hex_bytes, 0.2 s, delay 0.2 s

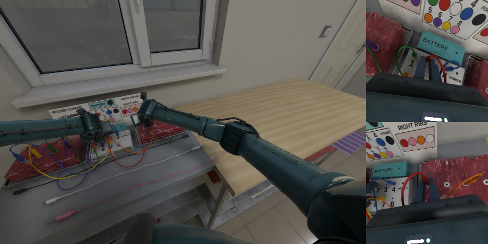R -196 412 515, -37 72 59, 85 0 53, 11. L -382 443 450, -37 76 53, 83 1 56, 11. Base. Head -14 39. Camera 514, 0 63 78, 100 0 0

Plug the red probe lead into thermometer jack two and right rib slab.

7AB809856800800800FFF7A5805869800800800FFF800800800800800
